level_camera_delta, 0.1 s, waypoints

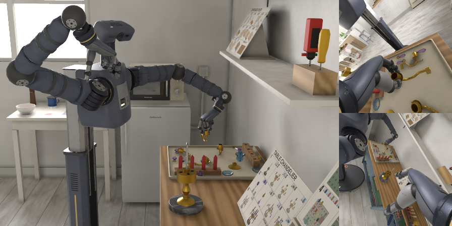R -226 222 1272, 0 100 0, 69 0 72, 96, tips 15 -12 123, 24 106 124, 6 107 125, -10 40 66, -21 39 60. L 214 667 2059, 1 100 -1, 94 -1 33, 18, tips 15 -31 124, 24 -63 124, 5 -66 124, -10 -43 56, -22 -41 51. Base. Camera 829, 0 26 97, 100 -1 0

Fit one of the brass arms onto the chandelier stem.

R500500499500501500500t500500500i500500500m500500500r500500500l501500500 L497470393500462503486t502476491i498510496m500513495r499501500l500500500 B500500499
